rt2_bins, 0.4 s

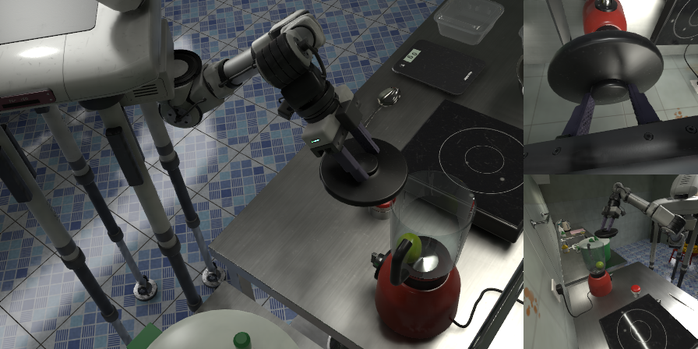R 584 -462 422, 51 -29 -81, 49 87 0, 50. Camera 433 -1095 1167, -2 65 -76, 99 -10 -12

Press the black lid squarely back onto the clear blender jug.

0 178 101 130 128 128 120 163
